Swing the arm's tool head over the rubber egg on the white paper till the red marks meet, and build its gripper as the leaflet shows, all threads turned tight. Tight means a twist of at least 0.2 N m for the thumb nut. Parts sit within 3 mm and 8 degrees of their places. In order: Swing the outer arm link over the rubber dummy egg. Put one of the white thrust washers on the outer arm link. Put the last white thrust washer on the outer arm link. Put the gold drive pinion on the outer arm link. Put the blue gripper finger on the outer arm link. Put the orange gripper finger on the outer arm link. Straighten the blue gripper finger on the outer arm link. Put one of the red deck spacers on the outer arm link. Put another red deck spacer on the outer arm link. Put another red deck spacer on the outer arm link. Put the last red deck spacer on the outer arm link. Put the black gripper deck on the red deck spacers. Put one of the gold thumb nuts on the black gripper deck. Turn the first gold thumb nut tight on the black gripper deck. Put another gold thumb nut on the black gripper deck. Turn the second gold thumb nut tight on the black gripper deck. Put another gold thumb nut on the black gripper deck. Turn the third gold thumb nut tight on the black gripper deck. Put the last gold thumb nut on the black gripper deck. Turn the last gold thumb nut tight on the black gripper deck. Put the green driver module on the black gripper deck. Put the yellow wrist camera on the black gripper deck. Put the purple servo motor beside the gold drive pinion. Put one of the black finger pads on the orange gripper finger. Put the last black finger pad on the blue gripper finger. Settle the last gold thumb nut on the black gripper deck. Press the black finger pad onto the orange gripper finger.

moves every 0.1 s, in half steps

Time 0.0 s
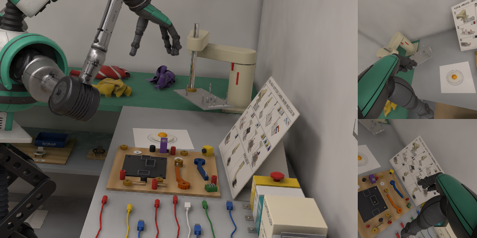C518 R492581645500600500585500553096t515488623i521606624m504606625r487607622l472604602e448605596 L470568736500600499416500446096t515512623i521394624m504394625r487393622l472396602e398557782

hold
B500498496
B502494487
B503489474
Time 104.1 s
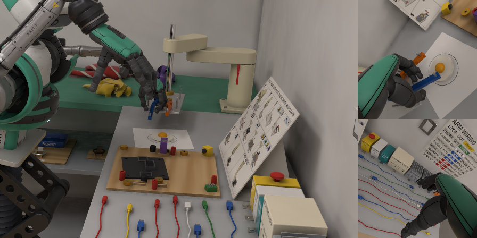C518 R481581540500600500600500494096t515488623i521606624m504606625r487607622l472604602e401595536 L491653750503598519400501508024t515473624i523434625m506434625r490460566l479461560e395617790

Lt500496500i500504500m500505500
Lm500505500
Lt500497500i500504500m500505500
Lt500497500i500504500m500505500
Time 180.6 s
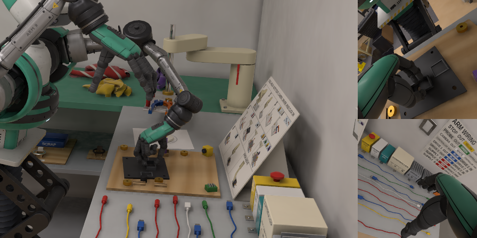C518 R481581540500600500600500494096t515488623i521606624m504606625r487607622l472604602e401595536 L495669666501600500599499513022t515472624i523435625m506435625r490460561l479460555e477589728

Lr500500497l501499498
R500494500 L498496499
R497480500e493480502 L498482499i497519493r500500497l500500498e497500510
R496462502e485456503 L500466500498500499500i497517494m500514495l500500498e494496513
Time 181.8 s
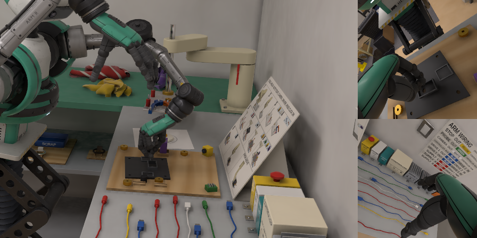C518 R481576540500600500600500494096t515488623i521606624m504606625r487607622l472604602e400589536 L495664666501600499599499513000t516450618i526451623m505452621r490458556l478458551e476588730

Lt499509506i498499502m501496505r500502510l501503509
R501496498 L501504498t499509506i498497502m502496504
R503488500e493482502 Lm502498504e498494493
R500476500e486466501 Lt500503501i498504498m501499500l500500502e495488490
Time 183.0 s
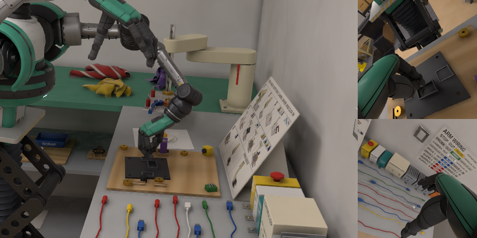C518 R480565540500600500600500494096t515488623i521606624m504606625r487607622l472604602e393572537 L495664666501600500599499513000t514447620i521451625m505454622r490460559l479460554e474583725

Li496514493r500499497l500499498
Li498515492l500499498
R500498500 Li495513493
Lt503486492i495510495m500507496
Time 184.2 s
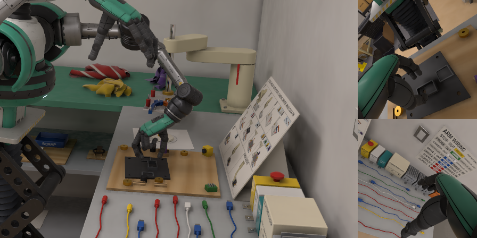C518 R480565540500600500600500493096t515488623i521606624m504606625r487607622l472604602e393572537 L495664666502600500599499513041t515481624i524425625m506426625r490460564l478460559e474583725

hold
L504504501500502500500l501501501
L510514503500506500500
L511522502500506500500
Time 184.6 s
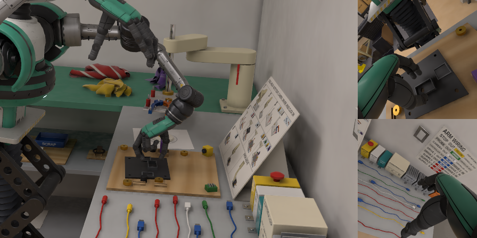C518 R480565540500600500600500493096t515488623i521606624m504606625r487607622l472604602e393572537 L497666666501600499599499511042t515482625i524425625m506425625r490460566l479461560e474584724

L507524501
L502520501e501522498
L500510500
hold
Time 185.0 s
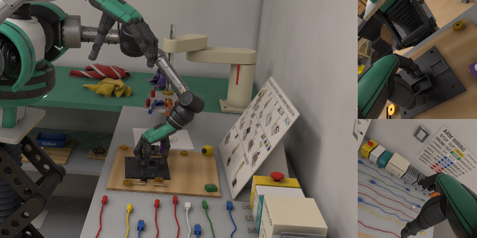C518 R480565540500600500600500493096t515488623i521606624m504606625r487607622l472604602e393572537 L497669666501600500599499510042t515481625i524425625m506425625r490460566l479461560e474588723

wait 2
L500500500
L502502501
L502504501499502502500
L499504502
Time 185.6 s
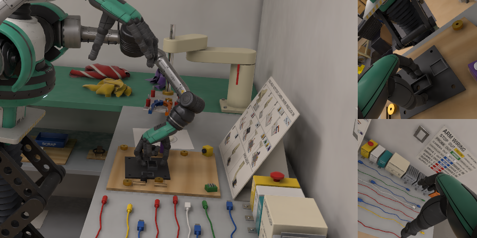C518 R480565540500600500600500493096t515488623i521606624m504606625r487607622l472604602e393572537 L497670666501600499600499510042t515481625i524425625m506425625r490460566l479461560e474588723

L497502500500500500500
L500502500
L500502500
hold
hold
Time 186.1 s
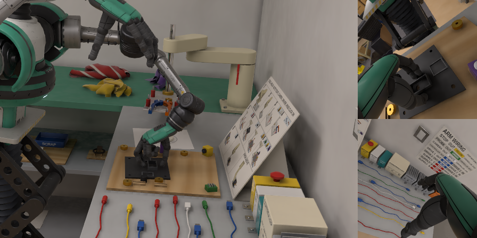C518 R480565540500600500600500493096t515488623i521606624m504606625r487607622l472604602e393572537 L497670666501600499600499510041t515481625i524425625m506425625r490460566l479461560e474589723

Lt500497500i500502500m500502500
Lt500494500i500505500m500505500
L500500500
Lt500495500i500505500m500505500
Lt500495500i500505500m500505500
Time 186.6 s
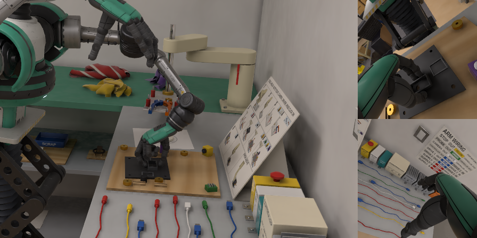C518 R480565540500600500600500493096t515488623i521606624m504606625r487607622l472604602e393572537 L497670666501600499600499510031t515476625i524430625m506430625r490460566l479461560e474589723

Lt500495500i500505500m500505500
Lt500495500i500505500m500500499
Lt500498500i499501500m500501500
Lt501487496i499506498m500506497r500499499l500500499
Lt502475491i498512496m500513495r500500497l500500497
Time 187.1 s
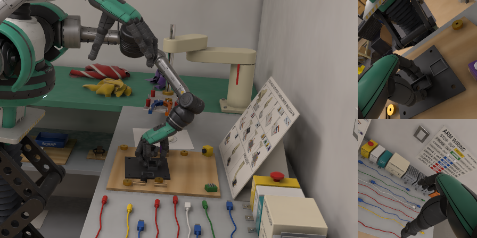C518 R480565540500600500600500493096t515488623i521606624m504606625r487607622l472604602e393572537 L497670666501600499600499510026t515473625i524432626m506432625r490460565l479461560e474588723

Lt504467486i498517494m499517493
Lr500500497l501500497
Li498517495m499517494r500500497l501499497
hold
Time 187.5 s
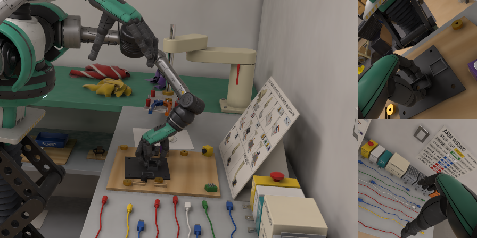C518 R480565540500600500600500493096t515488623i521606624m504606625r487607622l472604602e393572537 L497670666501600499600499510023t515471624i524433625m506433625r491460562l479461556e474589723

L500496500r500500497l500500498
L499478502r500500497l500500498
L500454506
L503432515500502500500
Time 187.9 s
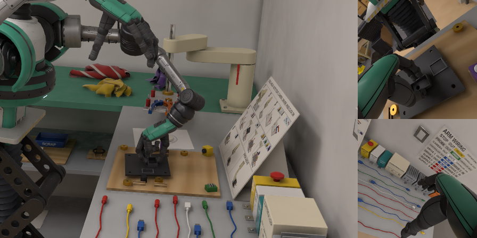C518 R480565540500600500600500493096t515488623i521606624m504606625r487607622l472604602e393572537 L497666667501600499600499510023t515471624i524433625m506433625r491460558l479460553e474586725

L502422528t503469487r499499499l500499498
L504426554500502500500
L506438576502504501500
L507454593502506501500i497517494r500499499l500499499
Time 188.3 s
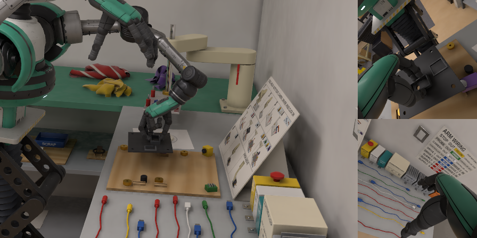C518 R480565540500600500600500493096t515488623i521606624m504606625r487607622l472604602e393572537 L498651677501600499600499508023t515471624i524433625m506433625r490459557l479459552e472577735

L509466600e477474567
L509472603500504500500e475480566
L509472603502504501500r500498499l500499500e472480560
L508474602502504501500
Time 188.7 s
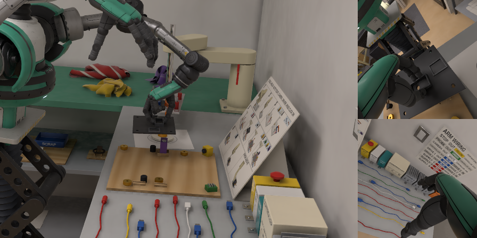C518 R480565540500600500600500493096t515488623i521606624m504606625r487607622l472604602e393572537 L500645699501600499600499504023t515471624i523433625m506433625r490458556l478459551e466573749

L509472603502506501500
L508478604502506501500
L508480604502504501500
L510482606502504501500
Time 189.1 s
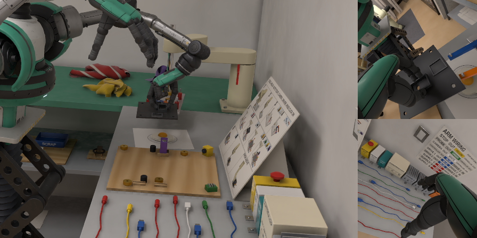C518 R480565540500600500600500493096t515488623i521606624m504606625r487607622l472604602e393572537 L501640720501600499600499501023t515471624i523433625m506433625r490457556l478458551e460571761

L511484604502504501500
L511486604503506500500
L510486606e474494528
L510488606502504501500
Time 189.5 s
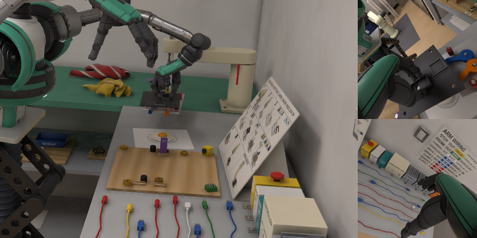C518 R480565540500600500600500493096t515488623i521606624m504606625r487607622l472604602e393572537 L503637743501600499600499497023t515471624i523433625m506433625r490457556l478458551e453571768

L510492606502506501500
L510494606
L510494606501504498500
L509494603503506500500
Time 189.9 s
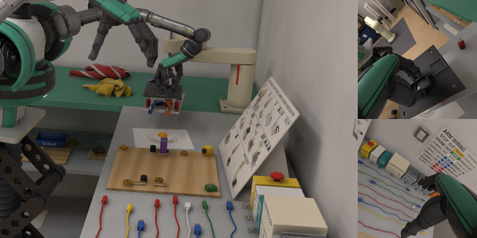C518 R480565540500600500600500493096t515488623i521606624m504606625r487607622l472604602e393572537 L505635765501600499600499494023t515471624i523433625m506433625r490457556l478458551e450573772

L507498593503506500500e503500500
L505510568
L504520538
L503516515t502469487m499517492
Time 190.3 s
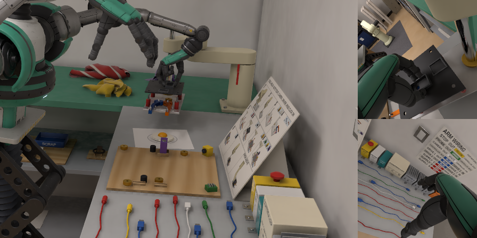C518 R480565540500600500600500493096t515488623i521606624m504606625r487607622l472604602e393572537 L506637780501600499600499492023t515471624i523433625m506433625r490457556l478458551e450574772

hold
L502498501
hold
hold
